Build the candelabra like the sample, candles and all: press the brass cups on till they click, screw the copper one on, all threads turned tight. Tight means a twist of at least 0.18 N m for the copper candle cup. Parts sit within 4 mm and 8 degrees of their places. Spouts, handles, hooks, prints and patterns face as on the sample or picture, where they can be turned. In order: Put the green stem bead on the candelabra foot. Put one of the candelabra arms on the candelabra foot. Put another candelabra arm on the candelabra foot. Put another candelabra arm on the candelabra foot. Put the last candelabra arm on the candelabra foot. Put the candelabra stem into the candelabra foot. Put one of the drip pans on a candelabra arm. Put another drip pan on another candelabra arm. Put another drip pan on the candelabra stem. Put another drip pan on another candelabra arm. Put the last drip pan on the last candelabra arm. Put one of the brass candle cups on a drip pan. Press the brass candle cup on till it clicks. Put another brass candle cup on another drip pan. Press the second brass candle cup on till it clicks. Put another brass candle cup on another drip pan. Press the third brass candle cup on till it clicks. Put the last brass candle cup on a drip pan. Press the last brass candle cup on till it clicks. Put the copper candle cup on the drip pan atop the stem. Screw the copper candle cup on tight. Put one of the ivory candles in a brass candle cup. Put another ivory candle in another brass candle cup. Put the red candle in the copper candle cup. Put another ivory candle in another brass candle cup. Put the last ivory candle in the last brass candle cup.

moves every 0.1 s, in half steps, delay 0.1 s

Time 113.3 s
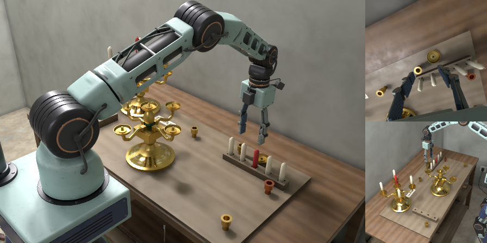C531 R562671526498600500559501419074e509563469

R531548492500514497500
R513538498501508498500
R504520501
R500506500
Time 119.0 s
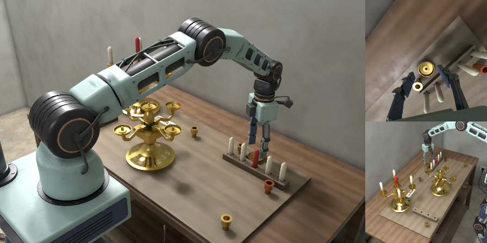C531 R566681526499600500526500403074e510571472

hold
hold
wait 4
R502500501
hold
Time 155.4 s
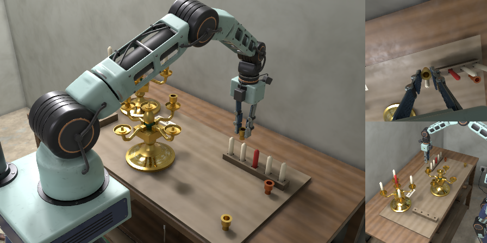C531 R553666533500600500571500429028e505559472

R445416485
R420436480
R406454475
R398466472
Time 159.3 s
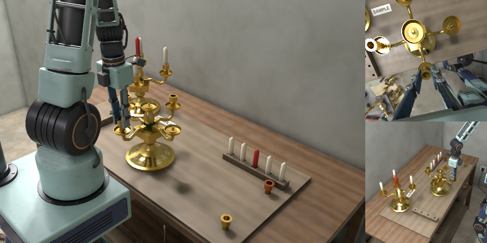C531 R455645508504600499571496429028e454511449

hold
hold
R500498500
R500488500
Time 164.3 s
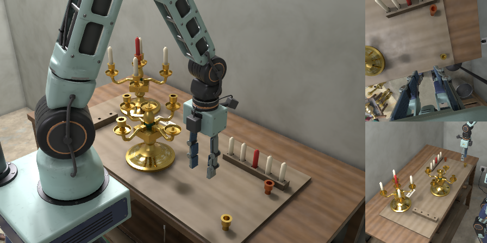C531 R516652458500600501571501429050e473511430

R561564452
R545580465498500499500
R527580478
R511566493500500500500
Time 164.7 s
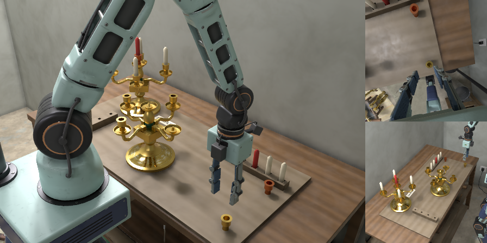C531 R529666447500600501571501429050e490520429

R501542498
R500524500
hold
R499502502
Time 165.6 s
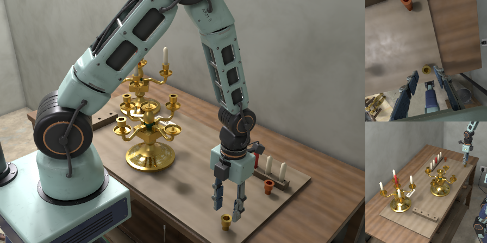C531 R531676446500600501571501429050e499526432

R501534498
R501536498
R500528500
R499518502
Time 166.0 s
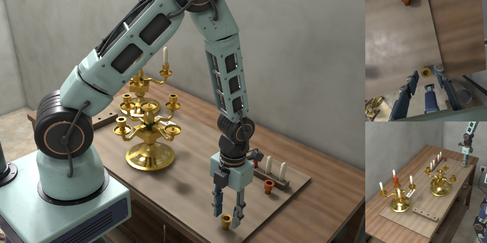C531 R531683446500600500571500429050e503531434

hold
R500502500
hold
R498500499500500500469
hold
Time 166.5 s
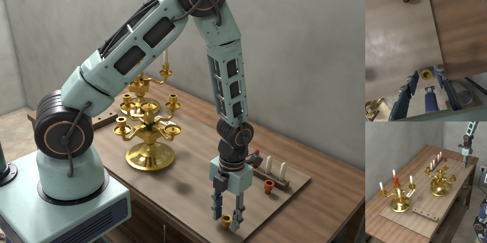C531 R531685446500600500571500429050e505532435

hold
hold
hold
hold
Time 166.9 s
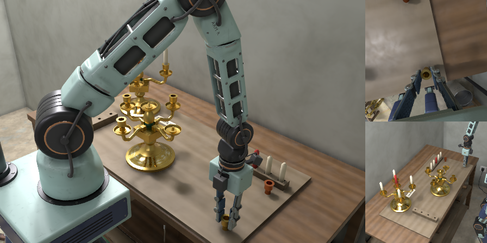C531 R531685446500600500571500429029e504532435

hold
hold
R500494500
R500482500
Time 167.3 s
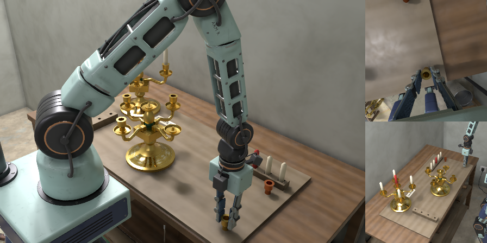C531 R531685446500600500571500429028e504532435

R500458503500498500500
R496434507500494500500
R489416519500492500500
R480408533502492501500
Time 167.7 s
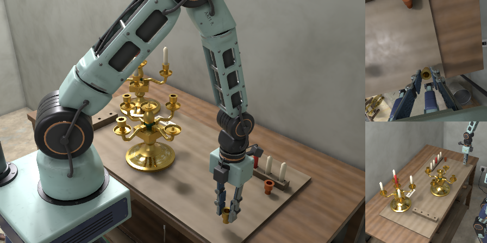C531 R530677446500600500572500431028e499526433

R469414549500492503500
R463426563500492503500
R457440573500492503500
R451452579502492501500
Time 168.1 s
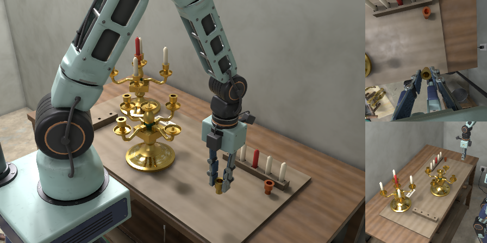C531 R524658456500600500576500435028e483515432

R448458587502492501500
R448462587502492501500
R451464587502492501500
R449464585502492501500
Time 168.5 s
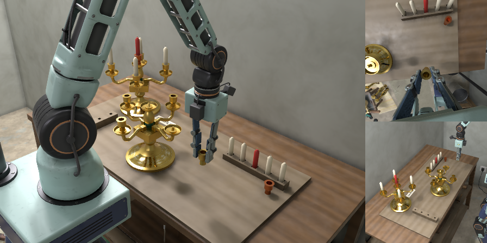C531 R514649475499600501580501440028e473512436

R448462587502492501500
R446462585502490501500
R449464582502492501500
R454468576503492503500
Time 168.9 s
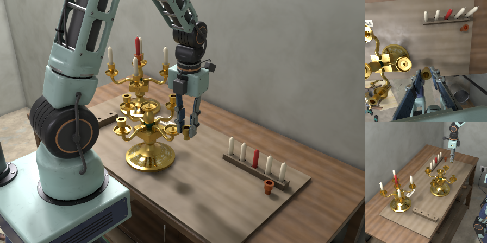C531 R503641494499600501584501445028e467511440

R463482563503494503500
R475502542502496501500
R486516522
R495518509502498501500
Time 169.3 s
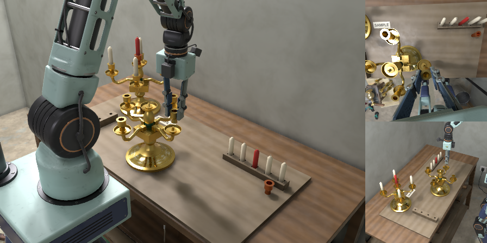C531 R495637507498600502586503449028e466512444

R500512503
R501506498
hold
hold
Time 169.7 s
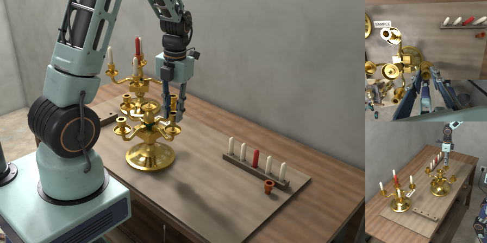C531 R494640508497600502586503450028e468513446

R500498500
hold
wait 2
R501506498
R501512498
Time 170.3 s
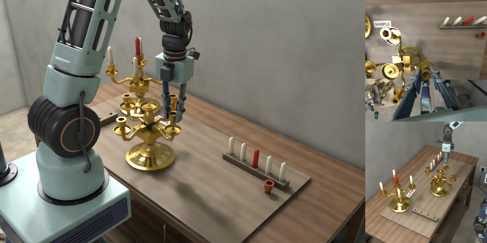C531 R494640508497600502586503450028e468513446

R501516498
R500516500
hold
hold
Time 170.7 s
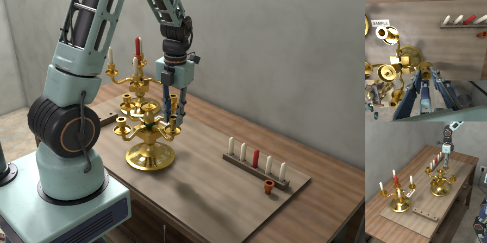C531 R494643508497600502586503450028e469514448

hold
hold
R500506500500498500500
R500510500
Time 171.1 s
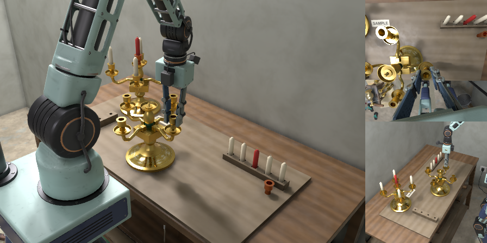C531 R494643508497600502587503450027e469514448

hold
R501502498500500500511
hold
hold
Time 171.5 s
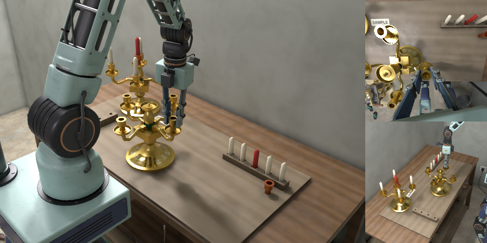C531 R494644508497600502587504451031e470514448

R499500502
R499498502
R500488500
R500476500
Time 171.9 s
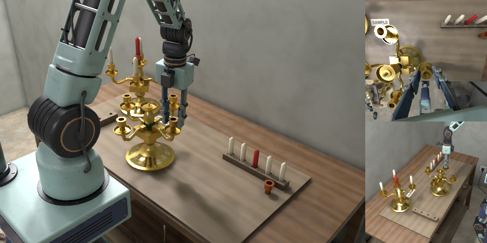C531 R494644508497600502587503451039e470514448

R500470500498500499500
R499470502
R500482500
hold
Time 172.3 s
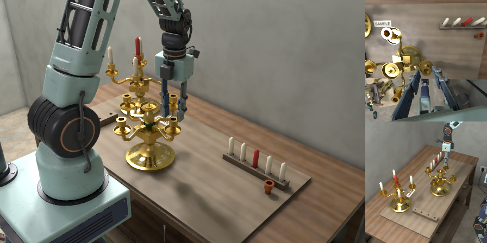C531 R494638508498600502587503451039e467513446

hold
R500502500500500500475
hold
R500500500
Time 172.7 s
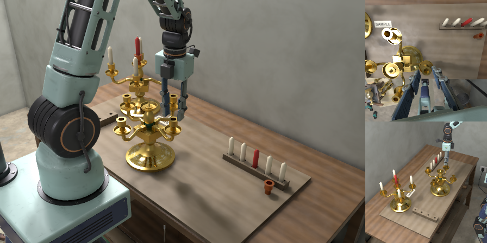C531 R494638508498600502587503451035e467512445

hold
hold
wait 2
R500506500
R500512500
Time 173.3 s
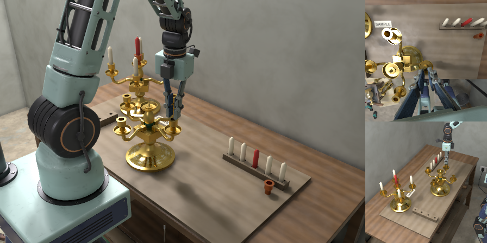C531 R494638508498600502587503451014e467512445

R500516500
R500518500
R501522498
R501530498
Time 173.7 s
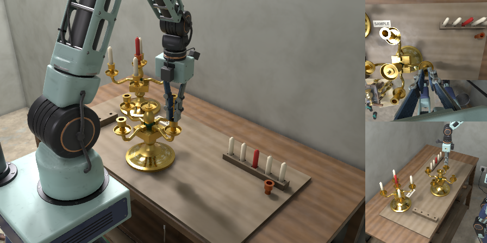C531 R495640508498600502587503451014e468513447

R500538497
R500542497
hold
R501542498
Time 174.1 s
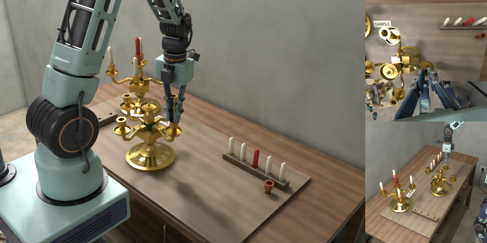C531 R495641508498600503587503451013e469513447

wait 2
R500544497
hold
R500546497
hold
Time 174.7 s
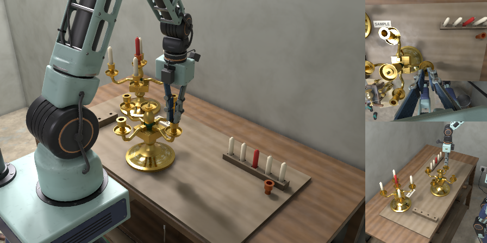C531 R495641508498600503587503451013e469514447

hold
R498526499
R497508500
R497490500
R501474498498500499537
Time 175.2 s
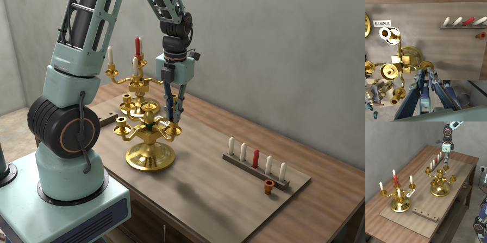C531 R494640508497600502587503451013e468513447

R511460496
R525458492
R553484484
R579512475
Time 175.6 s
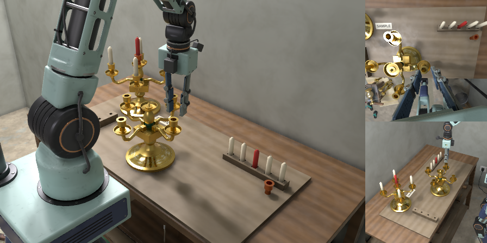C531 R498632507498600502587503451039e466512443

R594530469e553520503
R601538467498500499500e560524503
R602538466
R601538467
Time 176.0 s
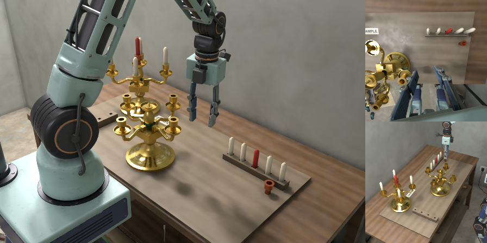C531 R518639500498600501587503451050e476515443

R601538467
R601540467500502497500
R599538466
R599538466500500497500
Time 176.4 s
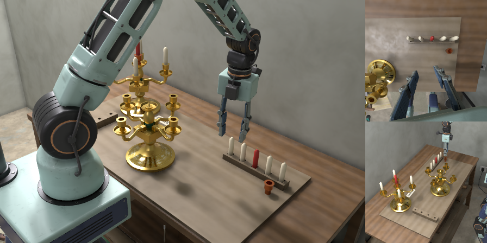C531 R540647492498600501587502450050e489523444

R598544468
R593552471
R576568475
R559584479
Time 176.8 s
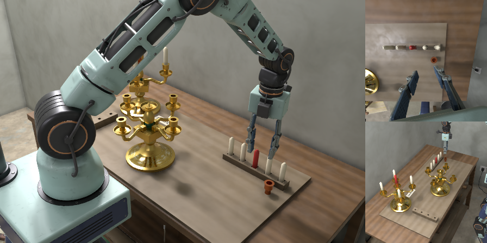C531 R561657485498600501587502450050e503534444

R536586488500502497500
R517576496
R504550501
R500526500
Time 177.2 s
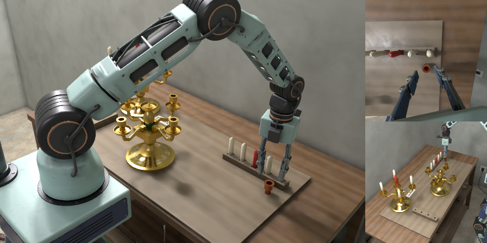C531 R567674482499600500586501450050e512546446

hold
hold
R499500502
hold
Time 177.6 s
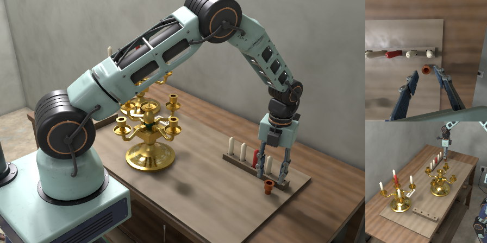C531 R567676482499600500586501450050e513548446

hold
hold
R501512498
R500524497498498499500
R498534499
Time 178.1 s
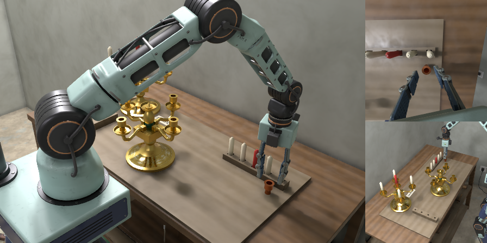C531 R567677483499600500586501450050e513549447

R499536502
R500530500
R502520501
hold
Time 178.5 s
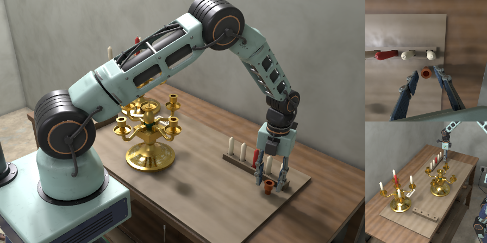C531 R567684482500600500587500450050e515553448

R500502500
R500500500501500498469
hold
hold
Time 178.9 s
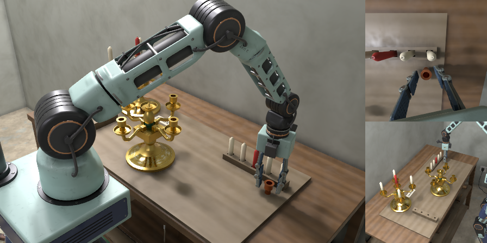C531 R567685482500600500587500450049e516553449

hold
hold
hold
R500496500
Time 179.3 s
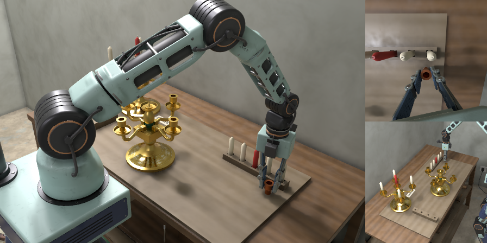C531 R567685482501600500587500450028e516553449

R500482500500496500500
R499462502500490500500
R496436502499478502500
R492414504499468502500
